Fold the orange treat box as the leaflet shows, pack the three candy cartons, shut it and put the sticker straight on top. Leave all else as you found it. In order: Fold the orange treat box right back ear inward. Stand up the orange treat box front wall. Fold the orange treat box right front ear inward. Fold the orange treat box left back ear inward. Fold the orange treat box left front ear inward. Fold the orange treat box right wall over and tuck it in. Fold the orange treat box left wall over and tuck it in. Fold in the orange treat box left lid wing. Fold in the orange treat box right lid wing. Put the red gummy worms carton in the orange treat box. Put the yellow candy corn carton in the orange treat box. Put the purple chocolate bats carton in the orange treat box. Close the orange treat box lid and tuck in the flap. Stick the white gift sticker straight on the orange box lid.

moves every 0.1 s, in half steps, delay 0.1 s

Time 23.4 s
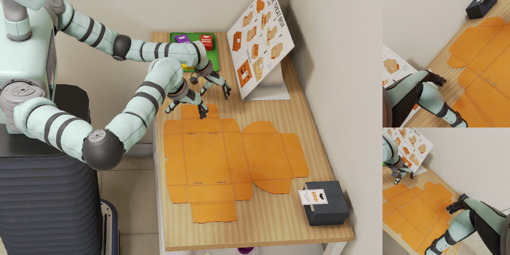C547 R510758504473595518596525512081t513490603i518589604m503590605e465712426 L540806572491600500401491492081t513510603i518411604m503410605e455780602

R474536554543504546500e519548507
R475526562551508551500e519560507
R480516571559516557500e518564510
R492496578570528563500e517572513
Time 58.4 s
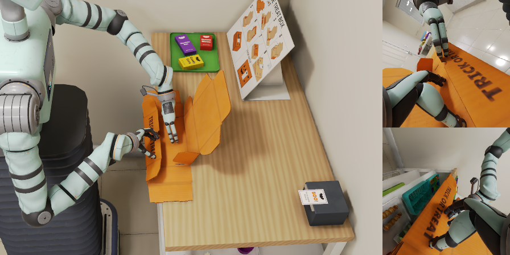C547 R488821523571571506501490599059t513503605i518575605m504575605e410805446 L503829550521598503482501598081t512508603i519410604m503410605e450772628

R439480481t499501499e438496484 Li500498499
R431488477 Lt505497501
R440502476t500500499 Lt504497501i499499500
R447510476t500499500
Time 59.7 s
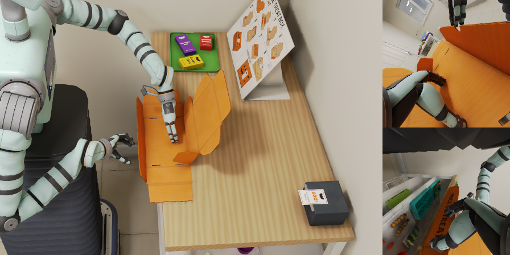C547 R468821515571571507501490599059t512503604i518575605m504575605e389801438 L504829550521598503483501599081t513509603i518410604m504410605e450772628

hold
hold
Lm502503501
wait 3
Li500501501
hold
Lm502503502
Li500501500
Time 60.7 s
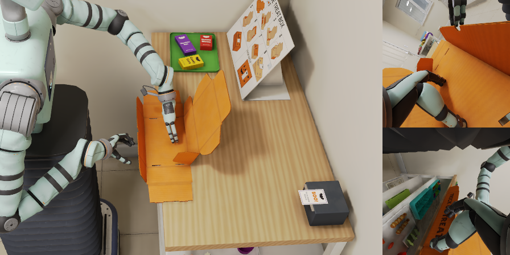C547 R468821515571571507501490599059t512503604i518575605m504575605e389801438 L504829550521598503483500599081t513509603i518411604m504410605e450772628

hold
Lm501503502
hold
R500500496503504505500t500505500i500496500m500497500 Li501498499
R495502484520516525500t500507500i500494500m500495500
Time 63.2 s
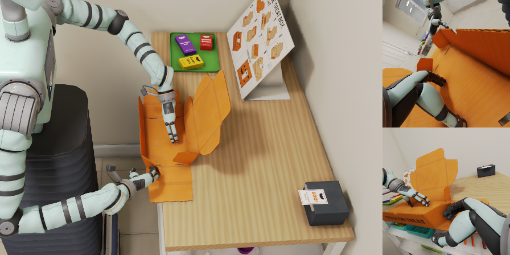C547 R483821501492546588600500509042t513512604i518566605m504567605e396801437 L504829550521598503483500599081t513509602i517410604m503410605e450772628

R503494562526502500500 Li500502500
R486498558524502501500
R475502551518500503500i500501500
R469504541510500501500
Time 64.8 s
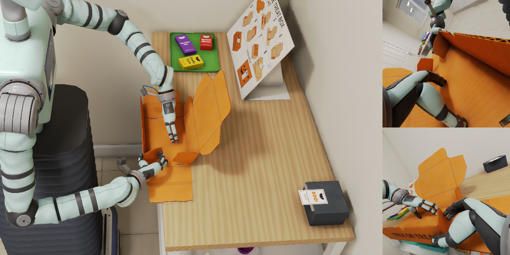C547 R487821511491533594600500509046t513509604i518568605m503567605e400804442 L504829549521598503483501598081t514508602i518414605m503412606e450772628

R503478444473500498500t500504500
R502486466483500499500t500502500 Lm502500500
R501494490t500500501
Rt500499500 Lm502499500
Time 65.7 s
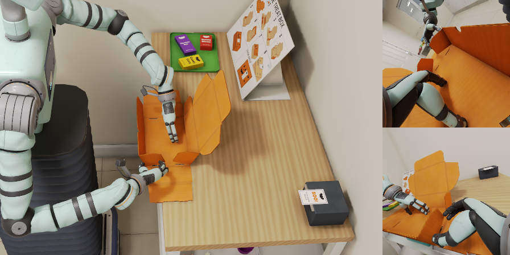C547 R488818501492547588600501509043t513511604i518567605m504567605e400801435 L503829549520598502483501598081t514508603i517415605m504412606e450772628

hold
hold
Li502511502m499500500
hold
R500498500495498496500t500498500i500503500m500503500
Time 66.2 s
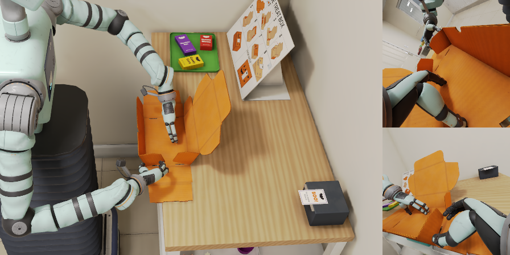C547 R488818501492547588600500509043t513511604i518567605m504567605e400801435 L503829549520598503483501599081t514508603i517415605m504410605e450772628

R494500490481490477500 Lt502498500
R488500477464482457500
R485500472457476449500
R485502472456476448500 Li503511502
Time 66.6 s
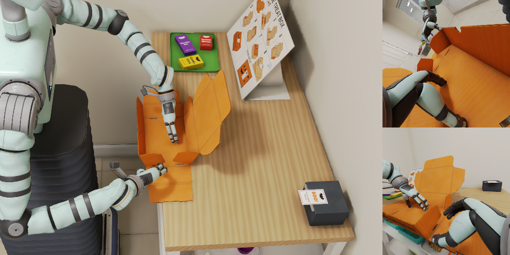C547 R486819497498568574594477524048t512510604i518570605m504570605e397798432 L503829549520598503483501599081t514508603i517415605m504410605e450772628

R486502473456476448500e475490487
R484504475456476448500e472490489
R483504473455476446500e471486487
R481504474454476449500e468484487
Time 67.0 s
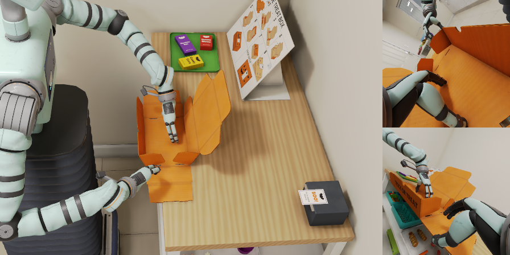C547 R483821489519585548573454551048t512509604i518570605m504570605e391796429 L504829549520598503483501598081t514508603i517415605m504410605e450772628

R482506476454476449500e468486490
R484510477456476448500e466486491
R486510481456476448500e467486492
R487512482456476448500e470484493
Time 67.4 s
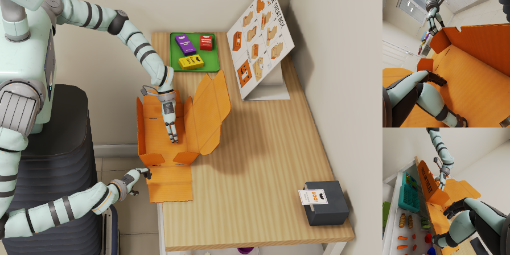C547 R480823484544585527545452575048t512509604i518570605m504570605e386793427 L504829549520598503483501598081t514508603i517415605m504410605e450772628

R487514482454476449500e470484493
R486514481453476447500e471484492
R486514481455474446500e471484495
R487516480455474446500e472490504 Li503512502
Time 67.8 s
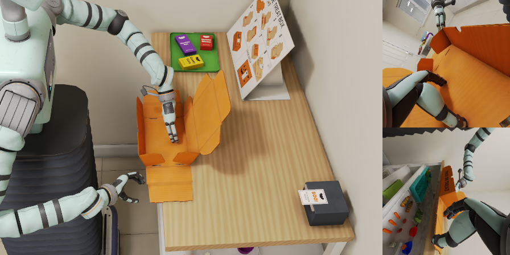C547 R477825479573568511513470595048t512509604i518570605m504570605e379790425 L504829549520598503483501598081t514508603i517415605m504410605e450772628

R489516479453476447500e467498518
R490522480458478451500e467510534
R500546486474486469500
R514570492 Li503513503
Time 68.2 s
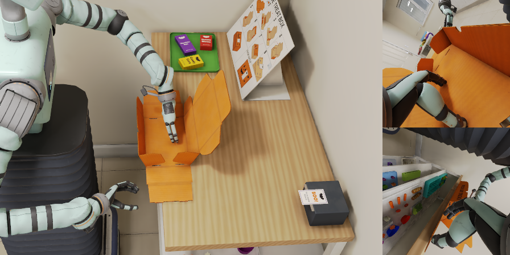C547 R476832474592538509490502599048t512509604i518570605m504570605e372791432 L504829549520598503482501598081t514508603i517415605m504410605e450772628

R539554499
R561524504 Li503512502
R570508506
R564496505
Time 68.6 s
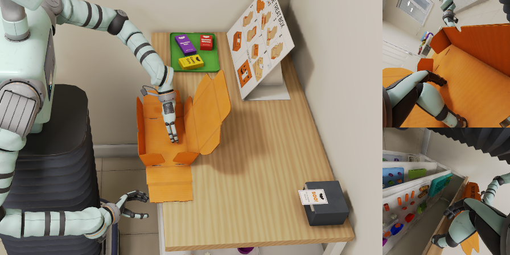C547 R485840474592537509489502599048t512509604i518570605m504570605e379797436 L504829549520598503482501598081t514508603i517415605m504410605e450772628

R538464497
R512432493 Li503513503
R506412501
R507404515
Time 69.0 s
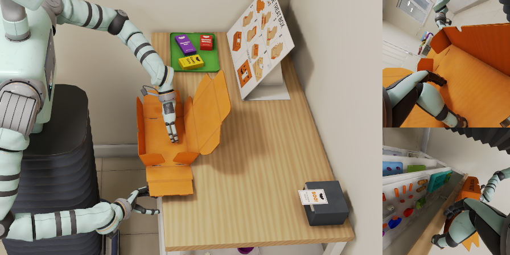C547 R492827474592538509490503599048t512509604i518570605m504570605e388793427 L504829549520598503482501598081t514508603i518415605m504410605e450772628

R506420525m499499500 Lt501498500i503512502
R504440533 Li503511502
R502448537
R499450543
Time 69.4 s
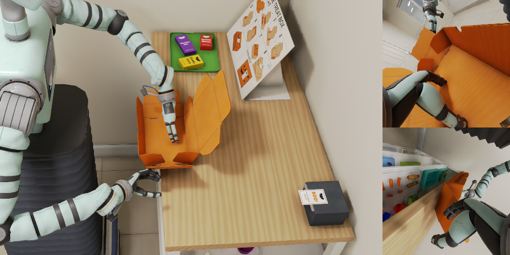C547 R493813480592538508490503599047t512509604i518570605m504569605e391791423 L504829549520598502482501598081t514508602i518415605m504410605e450772628

R497450563e508540547
R495450579m499501501e512552568
R494462574e512544565
R496478559500500500500e511530552
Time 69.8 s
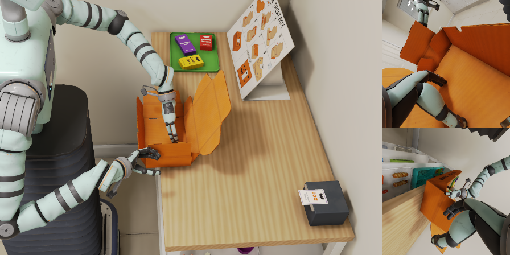C547 R492803495592538508490503599048t512509604i518570605m503569606e393800436 L504829549520598502482501598081t514508602i518415605m504410605e450772628

R498490532
R500496507
R500504477m500501499
R499510453
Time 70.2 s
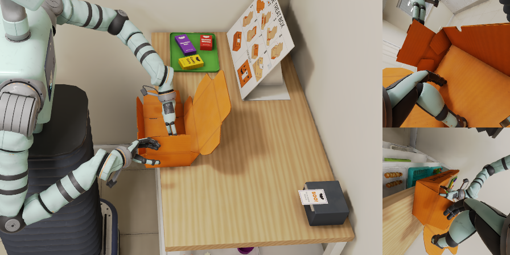C547 R491802498592538508490503599048t512509604i518570605m503569606e394802439 L504829549520598502482501598081t514508602i518415605m504410605e450772628

R500512443e484466448 Lt500498500
R495510442e478462450 Lt500498501
R469500439m501501500e456448445
R449490440e439436444
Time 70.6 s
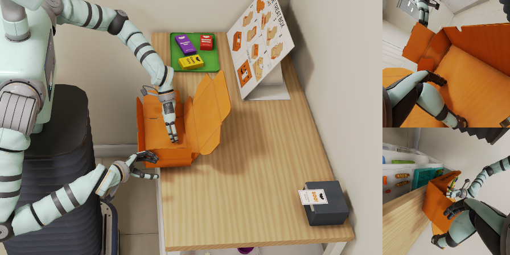C547 R488804484592538509490503599048t512509604i518570605m503570605e387791425 L504829549520598502482501598081t514508602i518415605m504410605e450772628

R462490462e457456465
Rm500499500 Lt500497500
Rm500499500
hold
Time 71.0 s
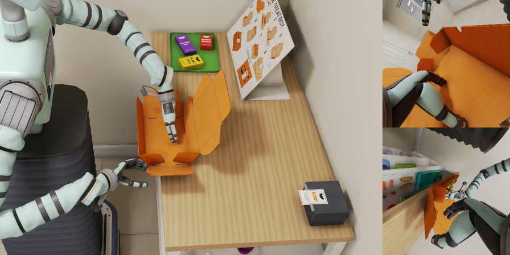C547 R483803479592538509490503599048t512509604i518570605m504570605e382786420 L504829549520598502482501598081t514508602i517415605m504410605e450772628

hold
hold
hold
R503496508499500503500t500499500 L499510506504500502500
R510478546500500512500t500494500i500506500m500506500 L492470514497492507500
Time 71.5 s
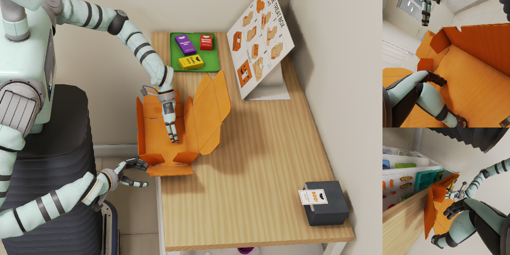C547 R483803479592538508490503599048t512509604i518570605m504570605e382786420 L503829549520598503482501598081t514508602i518414605m504410605e450772628

R521462586500502523500t500488500i500511500m500511500e576566554 L487424525487480513500
R534470604498506542500t500484500i500516500m500516500e633570566 L478402537473464521500t499502501i499496499
R541486608498508558500t500485499m500515500e679548565 L470410550464454529500t499495503i498495499m500503500
R546496608499508567500i500507499e695516567 L471426563459450533500t499486502i497501498m500509500
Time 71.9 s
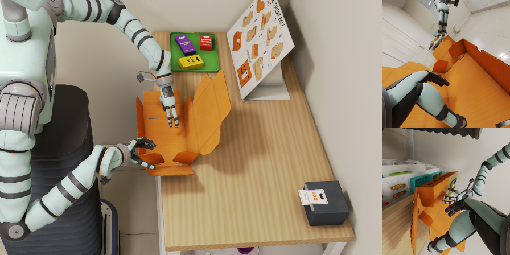C547 R490799500577563505493501600079t512493604i518586605m504585605e409800434 L499811556506599487457514589078t513506604i519421607m504411605e444765641

R548504607497508568500i500503499e687490574 L478444570457448534500t499484501i498507499m500512500
R543524600497508568500e652476578 L490472586457448534500t500490500i499508499m500512500
R537548590498508565500e610478578 L500496599456448532500t500493499m500512500
R531570573499506552500e563488571 L505508603456446532500t500497500i500504500m500511500
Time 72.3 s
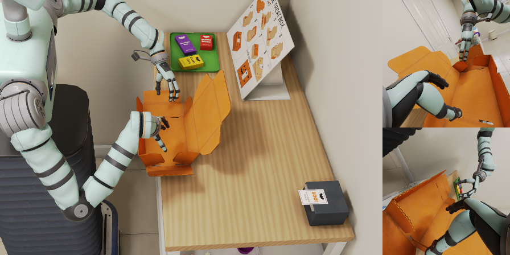C547 R499806522537593499498502600081t512490603i518587605m504589605e443796451 L497804574493589455422523558052t513491605i518429605m504425605e427761655

R525584552501504535500e525500560 L512516599459446533500t500497500i500504500m500505500
R518588529502502518500e498510542 L530528575459448533500t500501500i501500500
R512584509e483516525 L551544548458448531500t500495500i500503500m500501500
R506566499e481516514 L565554533458446531500t500499500i500502500m500502500
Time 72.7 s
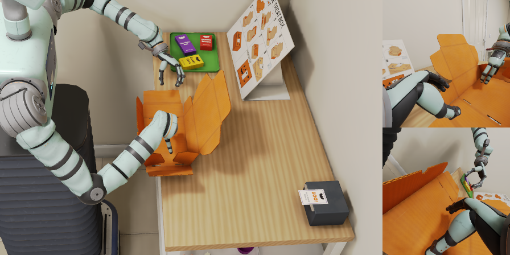C547 R503825531520598498500502600081t512490603i518587605m504590605e445798461 L504810591498568427402513516046t513489605i518431605m504430605e417767656

R501544497 L564554524461450529500t500496500i500504500
R498522497 L539534513478470518500t500501500i500501500
Ri501502499 L514512503494490506500
Rt501500500i501502499 Li500499500
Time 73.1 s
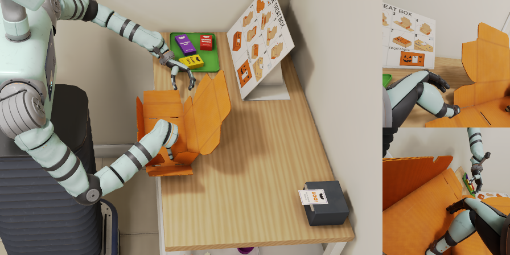C547 R503829531521598501500499600081t512490603i516588605m502590604e443799462 L513817594508554416400500491042t513487605i518434605m504432605e420774651

R501516497i502502499
Ri502503499
Rt502500500m502501501
Ri502504499 L501498497
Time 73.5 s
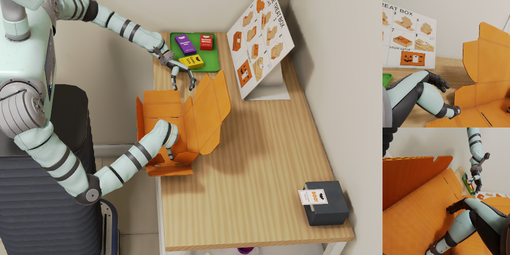C547 R503829531521598501500499600081t512489603i517588605m503589604e443799461 L513817594508554416400500491043t513488605i518433605m504432605e420774650

Ri503503499m502501502 L503500498
Rt502500500i503503499
L502498499
hold
Rt502501500
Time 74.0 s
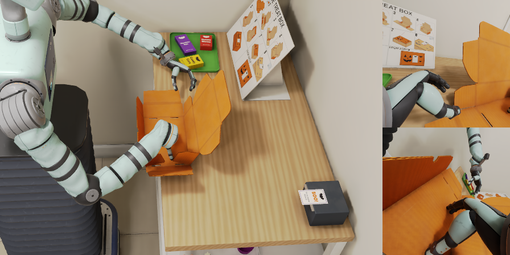C547 R504829531522598502500498600081t512489603i519591603m503589605e443799461 L513818593508554416400500491043t513488605i518433605m504432605e420774650

Ri500499500
hold
Rt503501500i499499500
Rt503502500
Rt503503501i499498501
Rt503505501
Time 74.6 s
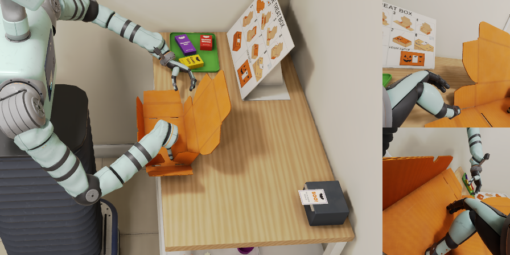C547 R504829531522598501500499600081t512489602i518591603m503590605e443799461 L513818593508554416400500491043t513488605i518433605m504432605e420774650

Rt503506502i499498501m502501501
Rt504507502i499498501
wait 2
Rt503505501i500498500
Ri500498501
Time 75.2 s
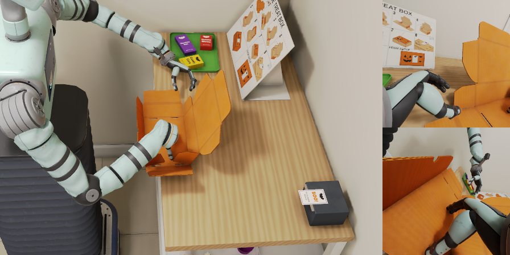C547 R504829531522598501500499600081t513490603i518590604m503590605e443799461 L513818593508554416400500491043t513488605i518433605m504432605e420774650

Rt503504501
Ri500498501
hold
Rm503500502
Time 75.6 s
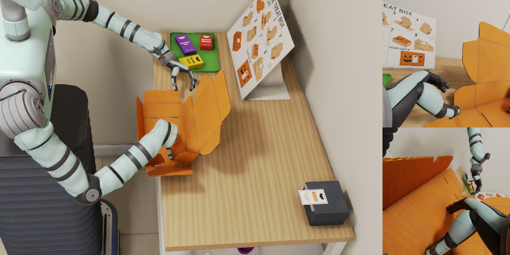C547 R504829531522598501500499600081t513491603i518589604m503590606e443799461 L513817593508554416400500491043t513488605i518433605m504432605e420774650

hold
Rm503500501
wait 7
Ri501499500
hold
hold
Ri500501499
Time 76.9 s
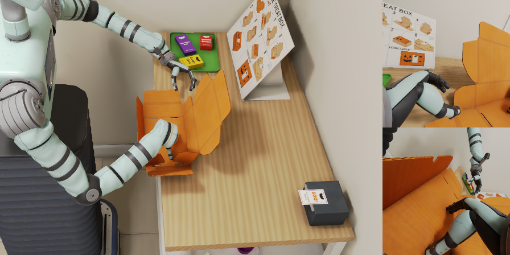C547 R504829531522598501500499600081t513491603i518588605m504590605e443799461 L513818593508554416400500491043t513488605i518433605m504432605e420774650

Rt502504500
hold
hold
Rt502504501i501502499m502500501
hold
hold
Ri500503499
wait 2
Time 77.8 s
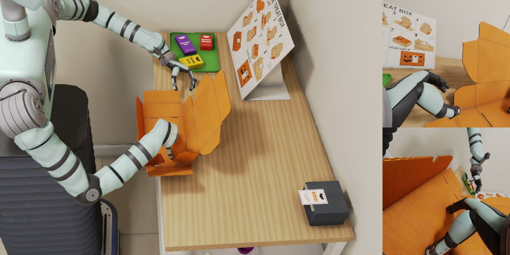C547 R504829531522598501500499600081t513491603i518589604m503590605e443799462 L513818594508554416400500491043t513488605i518433605m504432605e420774650

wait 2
Rt501503501
L510504501
L542524502
Ri501500500 L571536501497498499500
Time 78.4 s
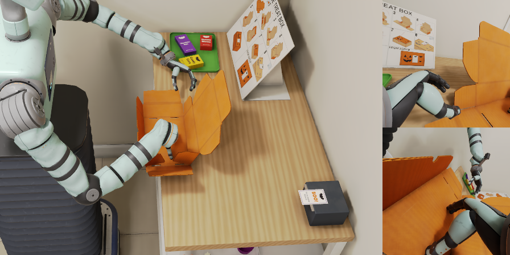C547 R503829531522598500500500600081t513492603i518590604m503590605e443799462 L515819594508554416400500491043t513488605i518433605m504432605e423777647

L583534498
Ri501499500 L576526486
L541516453
L502508435
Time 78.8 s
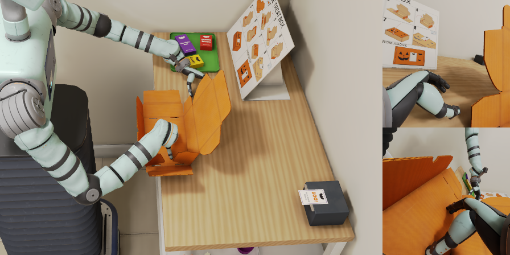C547 R504829531522598501500499600081t513491603i518589604m504589605e443799462 L531826591508553415400500491043t513488605i518433605m504432605e436783633

Ri500501500m502501501 L466494453500500500500
L444484478497500499500
Rt501503500 L438480487e456482551
L439480481493500500500t500501500e463482542
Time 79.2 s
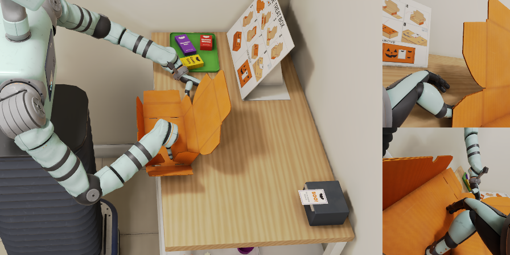C547 R504829531521598501500499600081t513491603i518589604m504589605e443799462 L525825583509553415400500490043t513488605i518433605m504432605e431782638

L450482465484500501500e465506515
L466486448478502499500e470534486
L486490440475502497500e480552461
L504494441473500498500t501503500
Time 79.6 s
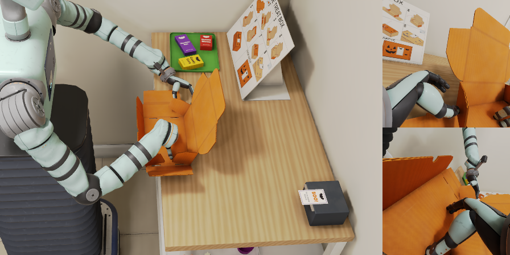C547 R504829531522598501500499600081t513492603i518590604m503590605e443799462 L514821575509544411400500490042t512487605i518433605m504432605e423783642

L518498446476500499500
Ri500499500 L529504452480500498500
L534510460
L532512468
